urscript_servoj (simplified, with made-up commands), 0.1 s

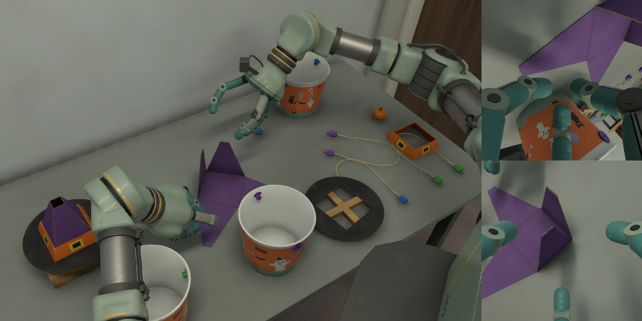R joints 60 63 -50 85 -95 82 -135, 565 -339 931, 33 63 -70, 63 -70 -34, 90, tips 0 -53 147, 46 27 147, -46 26 147. L joints 68 4 -62 65 -117 97 -28, 526 -127 868, -24 -60 -77, 67 -67 32, 20, tips 0 18 147, 16 -9 147, -15 -9 146. Torso joints 307. Base. Camera 218 332 1594, 31 -63 -72, -89 -46 2
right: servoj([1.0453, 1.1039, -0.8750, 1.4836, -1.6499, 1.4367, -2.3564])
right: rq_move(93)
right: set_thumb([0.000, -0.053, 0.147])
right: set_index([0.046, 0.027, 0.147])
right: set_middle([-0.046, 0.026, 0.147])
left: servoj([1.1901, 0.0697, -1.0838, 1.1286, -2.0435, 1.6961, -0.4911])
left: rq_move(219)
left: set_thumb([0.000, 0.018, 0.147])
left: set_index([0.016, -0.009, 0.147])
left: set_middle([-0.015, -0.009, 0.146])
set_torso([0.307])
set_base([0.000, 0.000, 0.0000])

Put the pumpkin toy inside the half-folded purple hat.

right: servoj([0.9482, 1.2994, -0.8540, 1.6851, -1.6911, 1.3168, -2.1894])
right: rq_move(123)
right: set_thumb([0.000, -0.049, 0.147])
right: set_index([0.036, 0.021, 0.147])
right: set_middle([-0.036, 0.020, 0.147])
left: rq_move(218)
left: set_middle([-0.015, -0.009, 0.147])
set_base([0.000, 0.000, 0.0002])
